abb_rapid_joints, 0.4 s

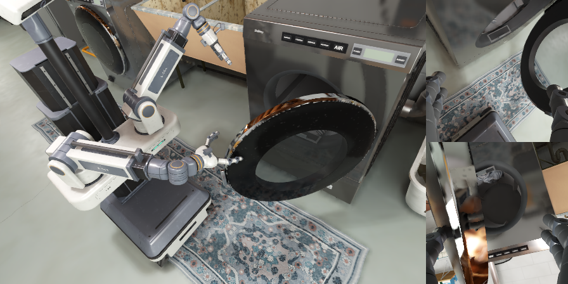R joints -24 87 28 70 -63 -158, 477 241 744, 7 94 -33, -96 16 25, 123, tips 0 -73 144, 12 67 147, -12 67 147. L joints 79 126 22 27 -107 81, 237 564 894, 47 18 -86, 76 -57 30, 126, tips 0 75 146, 12 -74 147, -12 -74 147. Torso joints 336. Camera 970 -224 1504, -53 43 -73, 75 64 -16
T_ROB_R: MoveAbsJ [-23.8,87.5,28.3,69.6,-62.8,-157.5], vmax, fine, tool0;
T_ROB_R: g_MoveTo 122.8;
T_ROB_R: Set_thumb [0.0,-72.9,144.2];
T_ROB_R: Set_index [11.5,67.1,146.6];
T_ROB_R: Set_middle [-11.5,66.9,146.6];
T_ROB_L: MoveAbsJ [78.6,126.1,21.9,26.7,-107.0,80.6], vmax, fine, tool0;
T_ROB_L: g_MoveTo 126.1;
T_ROB_L: Set_thumb [0.0,75.4,145.6];
T_ROB_L: Set_index [11.5,-73.8,146.5];
T_ROB_L: Set_middle [-11.5,-74.2,146.5];
Set_torso [335.6];

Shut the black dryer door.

T_ROB_R: MoveAbsJ [-35.3,85.9,10.2,73.0,-55.4,-156.6], vmax, fine, tool0;
T_ROB_R: g_MoveTo 126.1;
T_ROB_R: Set_thumb [0.0,-74.0,144.4];
T_ROB_R: Set_index [11.5,72.2,146.5];
T_ROB_R: Set_middle [-11.5,72.5,146.5];
T_ROB_L: MoveAbsJ [83.4,127.0,27.0,30.6,-109.6,79.0], vmax, fine, tool0;
T_ROB_L: Set_thumb [0.0,75.0,145.7];
T_ROB_L: Set_index [11.5,-74.1,146.6];
T_ROB_L: Set_middle [-11.5,-74.1,146.6];
